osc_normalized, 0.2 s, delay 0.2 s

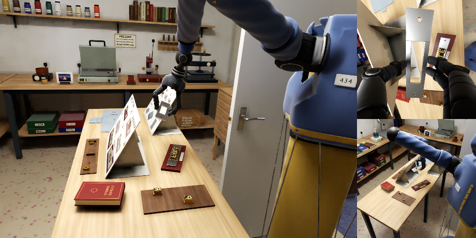R 167 -770 254, 7 -31 -95, -33 89 -31, 46, tips 0 -35 176, 15 34 178, -15 34 178. Base. Camera 1184 -284 624, -87 -35 -35, -39 92 6

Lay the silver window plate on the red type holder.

[0.010, 0.136, -0.328, 0.160, 0.046, -0.036, 0.59, 0.000, 0.000, 0.000, 0.000, 0.000, 0.000, 0.000, 0.000, 0.000, 0.000, 0.000, 0.000]
